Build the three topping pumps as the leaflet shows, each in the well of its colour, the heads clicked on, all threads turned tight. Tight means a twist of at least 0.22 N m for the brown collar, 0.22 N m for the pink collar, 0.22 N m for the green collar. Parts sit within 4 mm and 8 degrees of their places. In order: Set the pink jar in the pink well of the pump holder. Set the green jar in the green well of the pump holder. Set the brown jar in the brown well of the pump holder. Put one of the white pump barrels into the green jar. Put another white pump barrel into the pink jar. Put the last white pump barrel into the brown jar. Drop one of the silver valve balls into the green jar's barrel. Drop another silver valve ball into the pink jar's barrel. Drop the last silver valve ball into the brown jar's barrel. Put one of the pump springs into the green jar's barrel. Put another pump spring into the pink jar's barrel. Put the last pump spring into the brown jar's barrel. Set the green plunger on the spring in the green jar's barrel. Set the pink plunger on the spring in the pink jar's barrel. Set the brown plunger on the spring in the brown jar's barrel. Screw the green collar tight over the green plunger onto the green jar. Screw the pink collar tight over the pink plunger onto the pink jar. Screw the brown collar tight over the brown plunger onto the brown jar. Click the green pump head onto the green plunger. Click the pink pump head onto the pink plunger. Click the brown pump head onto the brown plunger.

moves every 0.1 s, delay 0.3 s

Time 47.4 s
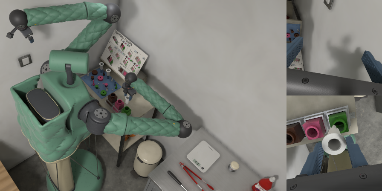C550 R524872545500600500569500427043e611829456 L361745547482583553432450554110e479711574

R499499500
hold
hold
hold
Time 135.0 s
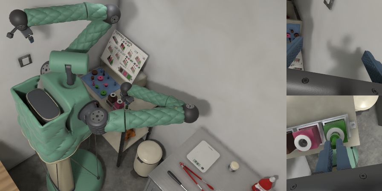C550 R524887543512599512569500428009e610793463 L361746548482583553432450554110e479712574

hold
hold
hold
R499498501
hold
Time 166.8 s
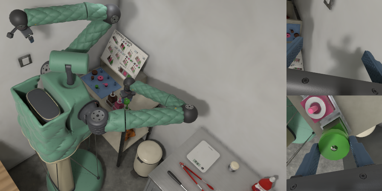C550 R523886547500600500591500542054e611797465 L361746548482583553432450554110e479712574

R501513493
R499514498
R499515500
R498513500
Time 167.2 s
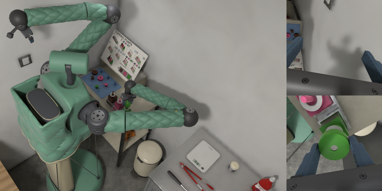C550 R525890543500600500591500542054e611800460 L361745547482583553432450554110e479712574

R498511500
R498509500500502500500
R499506500500512500500e500506500
R499505500500524500500e500508499
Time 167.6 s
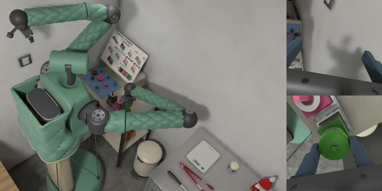C550 R525896543500600500591500542054e612803461 L361746548482583553432450554110e479712574

R499503500500539500500e501513495
R498503500500551500500
R498502500500557500500e500517495
R499501500500557500500
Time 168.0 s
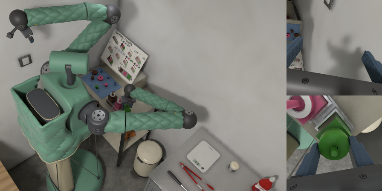C550 R525899543500600500598500520054e612806461 L361745547482583553432450554110e479712574

R499500501500558500500
R498501500500558500500e500516494
R498500500500558500500
R498500500500558500500
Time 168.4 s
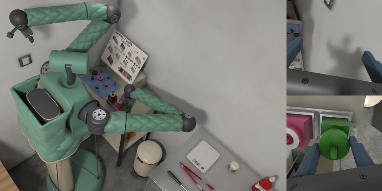C550 R525900543500600500576500435054e612815459 L361746548482583553432450554110e479712574

R499500500500557500500e499515494
R499500500500557500500
R498501500500559500500
R498503500500558499500e498519496
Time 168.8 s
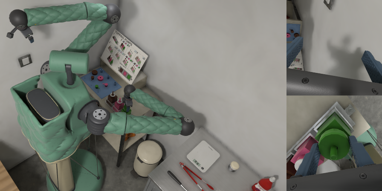C550 R525901543500600500514500401054e612820457 L361746548482583553432450554110e479712574

R499503501500557499500
R499501501500558500500e498516494
R499500500500557500500
R498499500500557500500
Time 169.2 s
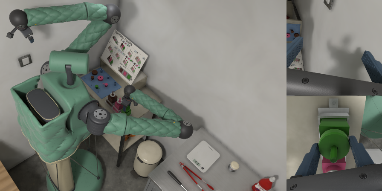C550 R525902543500600500428500430054e611829455 L361746547482583553432450554110e479712574

R498499500500557500500e497516495
R498500500500557500500
R499499500500558500500e497515494
R499499500500557500500
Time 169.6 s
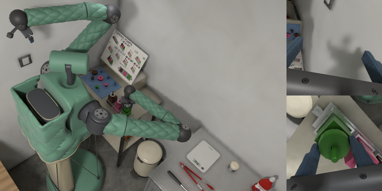C550 R525902543500600500400500504054e610835453 L361746547482583553432450554110e479712574

R499499500500558500500e496517494
R498500499500558500500
R498500499500558500500e496516494
R498499500500557500500
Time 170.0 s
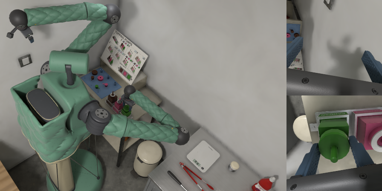C550 R525902543500600500435500576054e608842451 L361746548482583553432450554110e479712574

R498499500499552500500e497514496
R498499500500542500500
R498499500500527500500
R498499500500513500500
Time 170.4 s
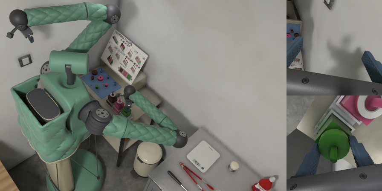C550 R525902543500600500510500600054e607849449 L361746547482583553432450554110e479712574

hold
hold
R499499500500500501510
R499499500500501501507
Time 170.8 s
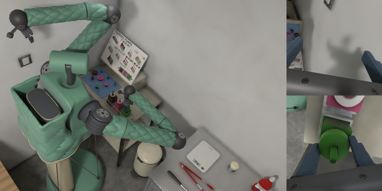C550 R525902543501600500534499594054e606851448 L361746547482583553432450554110e479712574

hold
R498499500
R498499500500498500500
R498499500500487500500
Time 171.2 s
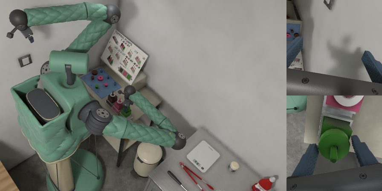C550 R525902543500600500535500594061e606851448 L361746547482583553432450554110e479712574

R498498500500474499500e503489504
R499498500500459499500
R499499500500448500500
R499499500500443500500e504483503
